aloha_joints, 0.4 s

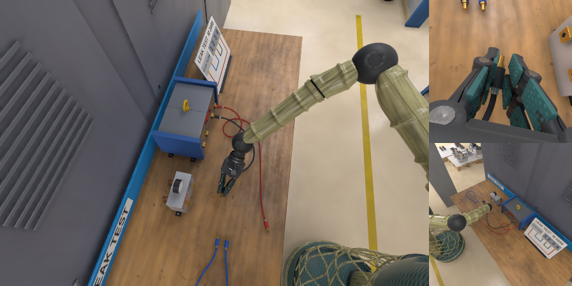R joints 115 46 35 100 -13 -30 91, 769 -196 94, 12 69 -72, 99 -17 0, 17. Torso joints 712. Base. Camera 669 46 1066, 20 -40 -89, -94 -33 -6
[2.015, 0.795, 0.604, 1.741, -0.233, -0.529, 1.587, 0.15, 0.712, 0.000, 0.000, 0.000]

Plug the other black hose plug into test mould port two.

[2.216, 0.865, 0.381, 1.851, -0.142, -0.216, 1.810, 0.00, 0.712, 0.000, 0.000, 0.000]
